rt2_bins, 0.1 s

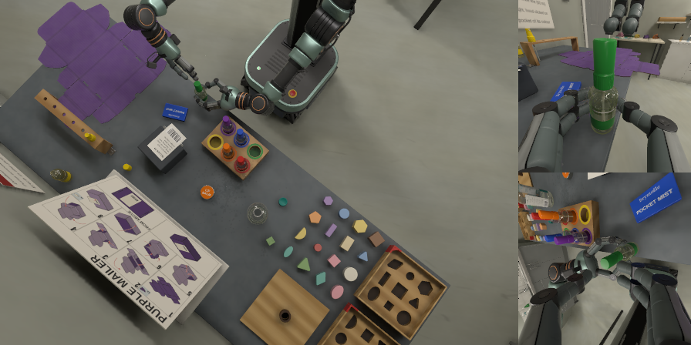R 592 -53 163, 0 62 -79, -1 -79 -62, 34, tips 0 -26 145, 12 25 146, -12 25 147. L 591 -25 54, 34 -90 -27, -94 -34 -2, 31, tips 0 22 144, 12 -26 147, -12 -26 147. Base. Camera 860 446 1303, -13 -10 -99, -63 78 0

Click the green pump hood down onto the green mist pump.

0 128 128 128 128 128 128 186 128 128 128 128 128 128 128 128 128 128 128 128 128 128 128 224 128 128 128 128 128 128 128 128 128 128 128 128
